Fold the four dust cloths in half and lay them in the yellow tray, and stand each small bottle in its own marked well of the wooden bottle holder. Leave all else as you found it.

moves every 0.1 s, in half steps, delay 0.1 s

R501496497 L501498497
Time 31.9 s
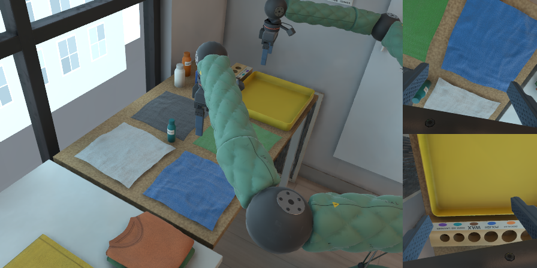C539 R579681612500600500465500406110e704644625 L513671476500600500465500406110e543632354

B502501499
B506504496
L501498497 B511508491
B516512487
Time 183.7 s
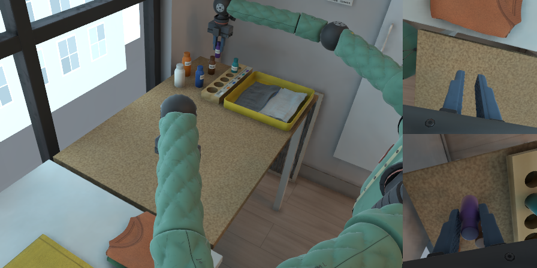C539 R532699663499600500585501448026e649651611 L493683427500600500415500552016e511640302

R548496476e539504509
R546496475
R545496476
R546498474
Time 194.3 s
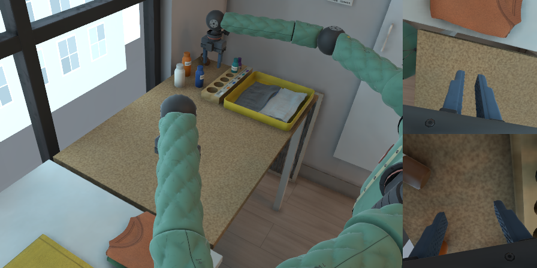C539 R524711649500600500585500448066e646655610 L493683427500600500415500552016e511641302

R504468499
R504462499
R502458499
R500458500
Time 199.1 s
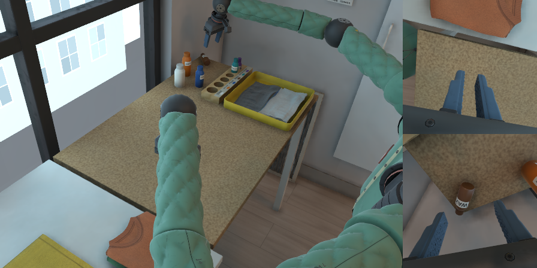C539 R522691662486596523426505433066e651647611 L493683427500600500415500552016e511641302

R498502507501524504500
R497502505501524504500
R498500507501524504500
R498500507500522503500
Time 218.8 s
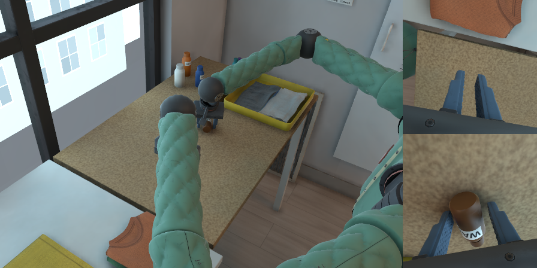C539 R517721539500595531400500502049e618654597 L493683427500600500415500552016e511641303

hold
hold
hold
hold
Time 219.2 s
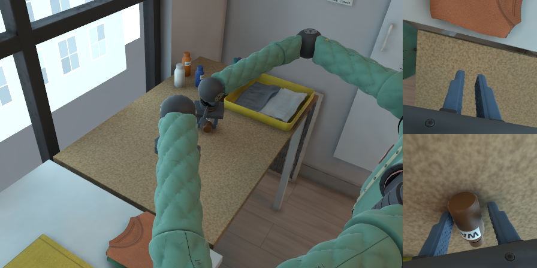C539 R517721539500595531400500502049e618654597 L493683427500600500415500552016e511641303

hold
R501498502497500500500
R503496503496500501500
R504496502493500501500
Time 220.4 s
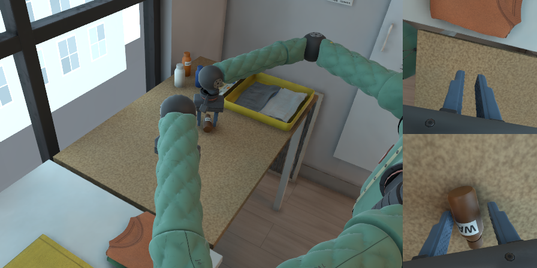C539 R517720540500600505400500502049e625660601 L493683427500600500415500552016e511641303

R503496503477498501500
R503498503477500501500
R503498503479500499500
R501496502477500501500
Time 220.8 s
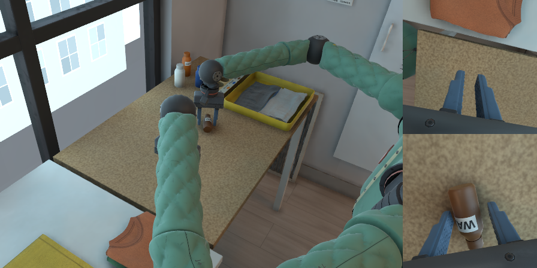C539 R517720541500599488400500502049e630663603 L493683427500600500415500552016e511641303

R503498503478500502500
R504498505478500502500
R503498503477500501500
R501498502477500501500
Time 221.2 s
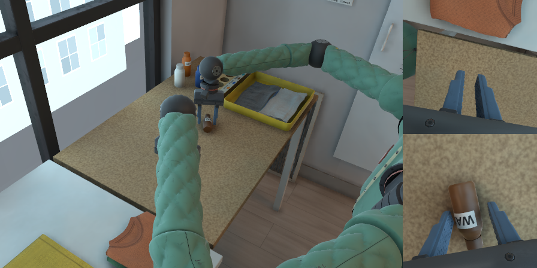C539 R517719541499596472400500502049e635668605 L493683427500600500415500552016e511641303

R501498502479500499500e504520499
R503498503479500499500
R503496503477500501500
R503498503477500501500
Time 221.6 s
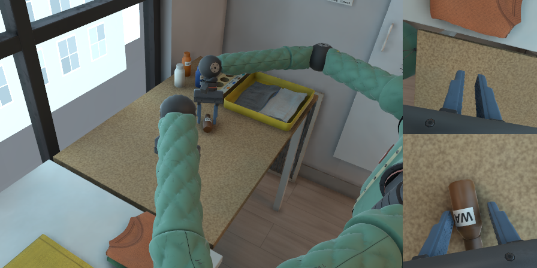C539 R517719542499590456400500501049e637672605 L493683427500600500415500552016e511641302

R504498502477500501500
R503498500477500501500
R503500500477500501500
R503498500480500501500
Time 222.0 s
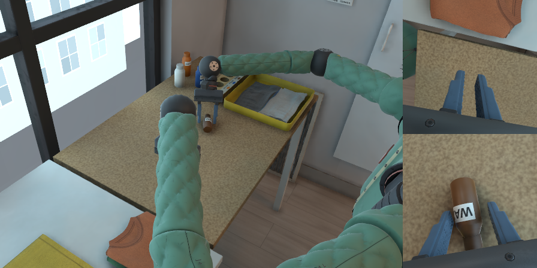C539 R517720542499581442400500501049e640678606 L493683427500600500415500552016e511641303

R503500500482500500500
R501498502484500500500
R503498500487500500500
R503498500491500502500
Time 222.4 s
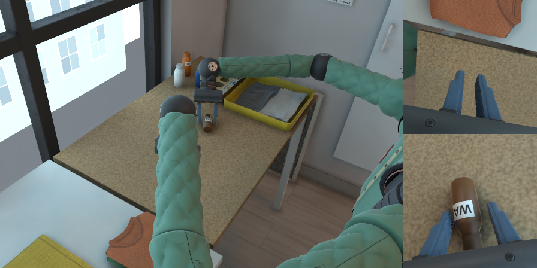C539 R517720542499573432400500501049e642683605 L493683427500600500415500552016e511641302

R501496502496500501500
hold
R502498499
hold
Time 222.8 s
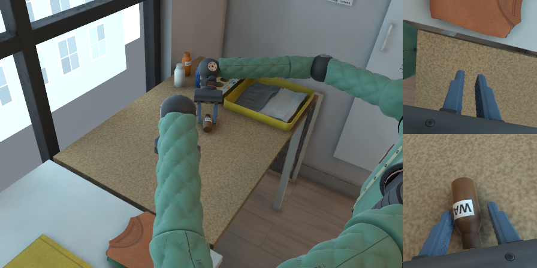C539 R517720542499571429400500501049e642685605 L493683427500600500415500552016e511641302

R503498500
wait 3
R503498500500500500496
R504498499
hold
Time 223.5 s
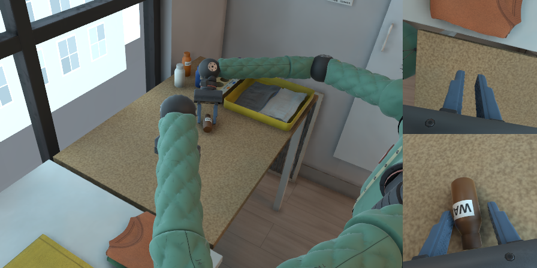C539 R517720542499571429400500501049e642685605 L493683427500600500415500552016e511641302

R504496502498500501496
hold
R503498500500500500496
hold
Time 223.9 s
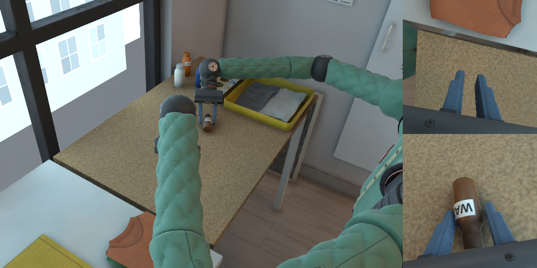C539 R518720542499570429400500501037e643685605 L493683427500600500415500552016e511641302

R503498500500500500496
R501496502
R501496502500500500496
hold
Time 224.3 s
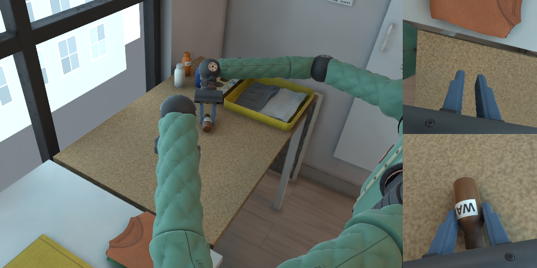C539 R518720542499571429400500501034e643685605 L493683427500600500415500552016e511641302

R503498500500500500496
hold
R503496500500500500505
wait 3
R502494499
R502490499
R503484500
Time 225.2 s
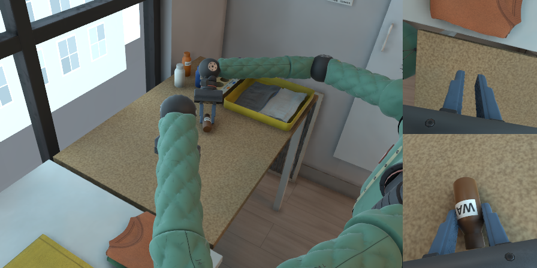C539 R518720542499571429400500501033e642685605 L493683427500600500415500552016e511641302

R503476500
R503468500
R503462500e490482500
R503458503
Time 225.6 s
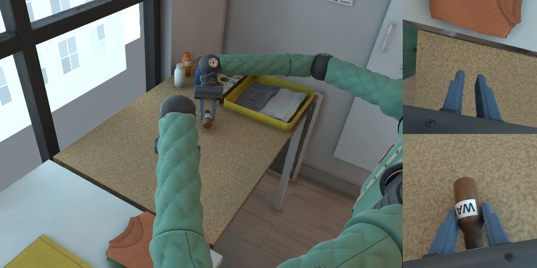C539 R518715542499571429400500501033e642683605 L493683427500600500415500552016e511641302

R503454503
R504456505
R505460509
R506470516508500501500
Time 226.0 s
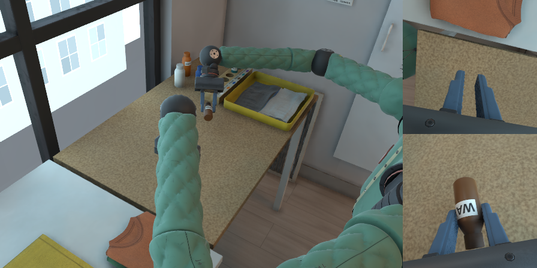C539 R518706543499571429400500501033e642679606 L493683427500600500415500552016e511641302

R506478523516500500500
R509482529521500501500
R510488534523500499500
R509490536523500499500
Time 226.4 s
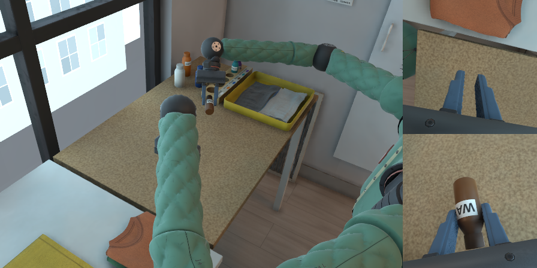C539 R519702548499579439400500501033e643673607 L493683427500600500415500552016e511641302

R509492539521500501500
R509490539521502501500
R509490539523502499500
R511490538523500499500e496470501
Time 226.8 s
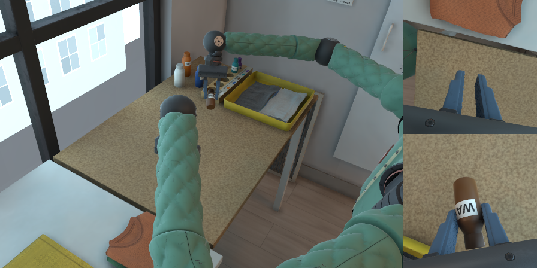C539 R520700557499588453400500502033e644667609 L493683427500600500415500552016e511641302

R511490538523500499500
R509488539523500499500
R511490538521500501500
R511488538521500501500
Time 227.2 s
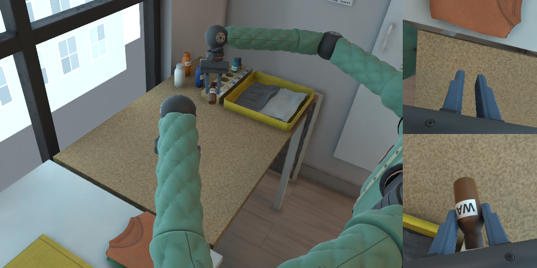C539 R522699565500595468400500502033e645661609 L493683427500600500415500552016e511641302

R509488539523500499500
R509488539524500501500
R509490539524500501500
R509488539523500499500
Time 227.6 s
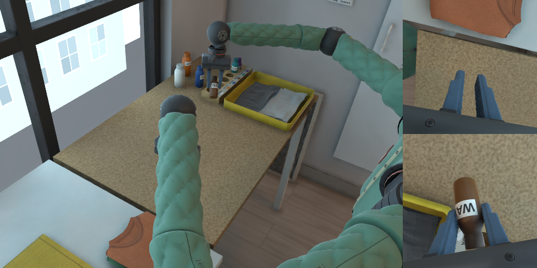C539 R524697574499599485400500502033e647656610 L493683427500600500415500552016e511641302

R509488539523500499500
R512490539523500499500
R512490539523500499500e496484498
R513490538521500501500e500484500
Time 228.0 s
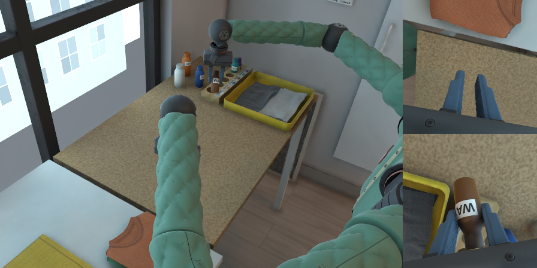C539 R525695582500600503400500502033e648652610 L493683427500600500415500552016e511641302

R513492538521500501500e503486500
R515496540523500499500
R518500540523500499500
R516496538523500499500
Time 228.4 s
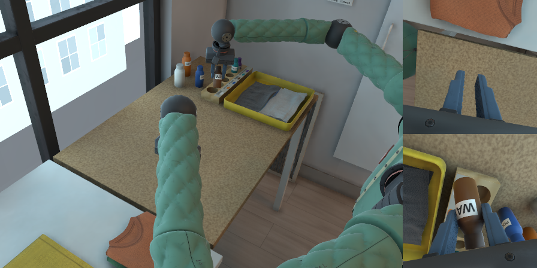C539 R528694591500598519400500502033e650648611 L493683427500600500415500552016e511641302

R516498538523500499500
R518498537523500499500
R519498539523502499500
R518498540524502501500
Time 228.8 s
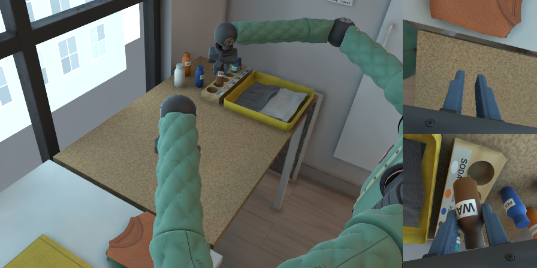C539 R531695600501593536400500502033e653647611 L493683427500600500415500552016e511641302

R516498538521500501500e503494500
R518498537521500501500e503494500
R518496537523500499500e503496500
R518496537523500499500e500500500
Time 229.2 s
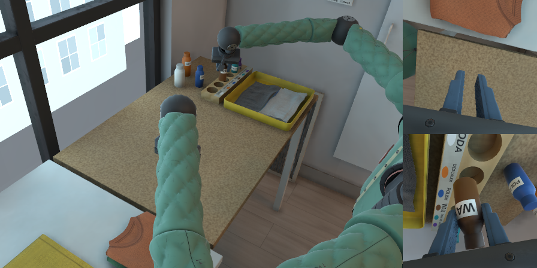C539 R535695608501586551400499503033e656645612 L493683427500600500415500552016e511641302

R518496537523500499500
R518498537523500499500
R516498538523500499500
R518500537517500499500e503498500
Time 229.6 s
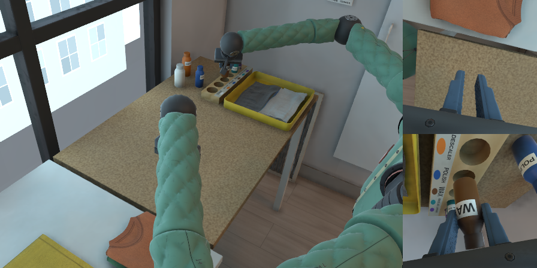C539 R538695617502576565400500503033e659644613 L493683427500600500415500552016e511641302

R519502539510500500500
R518502534506500501500
R518504532
R515504527
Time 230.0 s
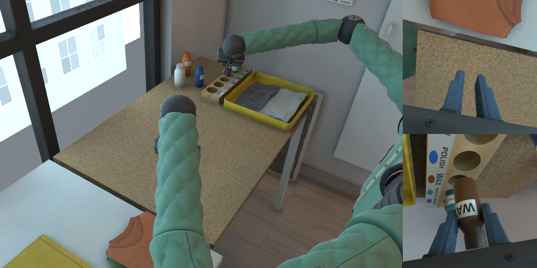C539 R541696624502571571400500503033e663644613 L493683427500600500415500552016e511641302

R511504519
R507502512
R506500508
hold
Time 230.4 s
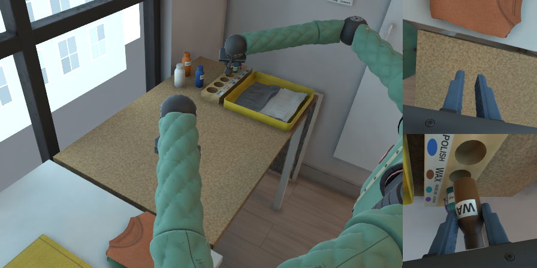C539 R543697629502571571400500503033e666645614 L493683427500600500415500552016e511641302

R503496500
hold
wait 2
R503500500
R503502503
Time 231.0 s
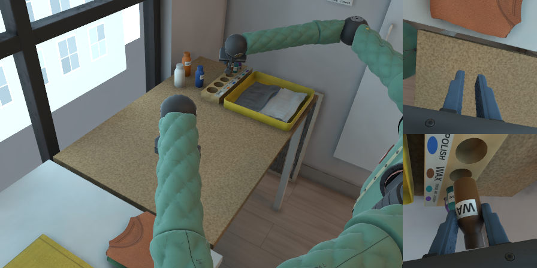C539 R544697629502571571400500503033e667645614 L493683427500600500415500552016e511641303

R504502505
R504502505
R505504503
R505506503
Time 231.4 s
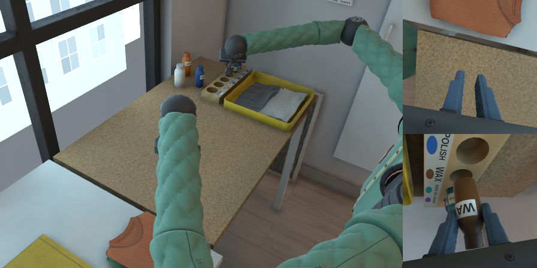C539 R544698630502571571400500503033e667646614 L493683427500600500415500552016e511641303

R504504505
R505504506e494500499
R505504506
R504502505
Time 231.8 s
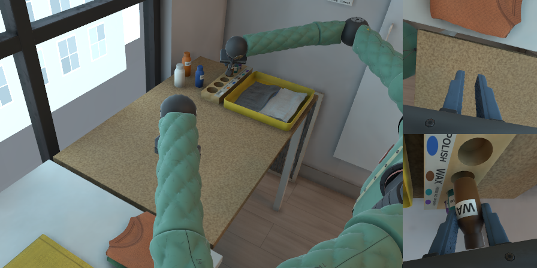C539 R545700631502571571400500503033e668646614 L493683427500600500415500552016e511641302

R504504502
R504502502
hold
hold
